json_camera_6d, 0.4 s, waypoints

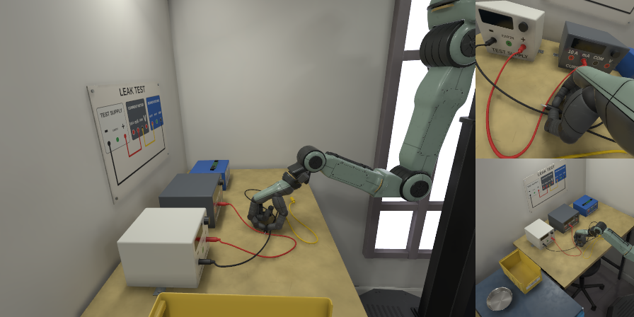R 83 222 773, -7 100 -3, -94 -6 33, 0, tips 24 38 128, 25 62 131, 8 53 86, -13 48 76. Camera 457, -5 -95 -32
{"arm": {"position": [0.083, 0.222, 0.773], "rotation": [-0.324, -0.055, -0.944, -0.943, -0.057, 0.327], "gripper": 0.000, "thumb": [0.024, 0.038, 0.128], "index": [0.025, 0.062, 0.131], "middle": [0.008, 0.053, 0.086], "ring": [-0.013, 0.048, 0.076]}}

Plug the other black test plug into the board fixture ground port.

{"arm": {"position": [0.082, 0.213, 0.769], "rotation": [-0.325, -0.053, -0.944, -0.943, -0.058, 0.328], "gripper": 0.000, "thumb": [0.025, 0.055, 0.120], "index": [0.029, 0.044, 0.119], "middle": [0.008, 0.053, 0.080], "ring": [-0.013, 0.049, 0.072]}}
